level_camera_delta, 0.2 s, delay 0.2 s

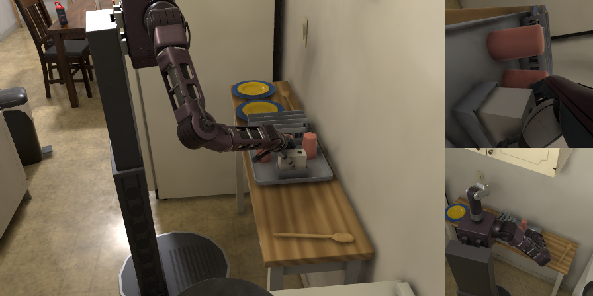R 202 799 1159, 59 81 2, -7 2 100, 53, tips 13 6 105, 18 72 105, 4 71 105, -10 71 102, -23 72 92. Base. Camera 871, -2 54 84, 100 4 0

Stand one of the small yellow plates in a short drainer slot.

R497489500500500500503t500499500i500502500m500502500r500502500l500503500 B500500500
